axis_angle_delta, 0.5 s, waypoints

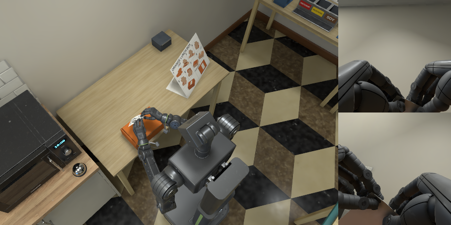R 511 -7 1013, 66 64 -38, 50 0 87, 0, tips 13 33 105, 18 47 105, 3 44 106, -11 44 102, -24 45 92. L 490 19 1024, 77 -62 -17, -29 -10 -95, 0, tips 13 -36 103, 17 -44 105, 4 -43 103, -10 -42 101, -23 -42 92. Base. Camera -176 379 2437, 37 -32 -87, -68 -73 -2

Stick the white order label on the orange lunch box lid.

right position: 0.0 0.0 0.0; rotation: 0.08 -1.00 -0.02 0.1; thumb: 0.1 2.0 -0.8; index: -0.1 -0.9 -0.4; middle: 0.1 -0.6 -0.3; ring: 0.0 -0.5 0.0; little: 0.0 -0.5 0.0
left position: 0.0 0.0 0.0; rotation: 0.12 -0.99 -0.02 0.1; thumb: -0.2 -1.8 -0.8; index: -0.1 1.8 -0.9; middle: 0.0 0.3 -0.2; ring: 0.0 0.2 -0.1; little: 0.0 0.0 0.0
base: 0.0 0.0 0.0
